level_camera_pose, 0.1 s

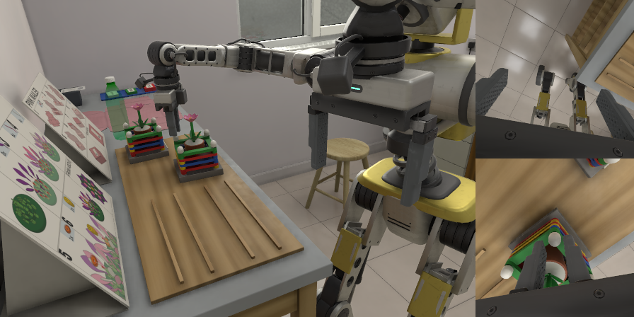R -204 342 923, 0 100 0, 13 0 99, 23. L 128 202 358, 0 100 0, -62 0 78, 110. Base. Camera 1355, -3 43 90, 100 7 0
R449585481500600500513500599023 L532551339500600500438500578110 B500500500

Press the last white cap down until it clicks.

hold
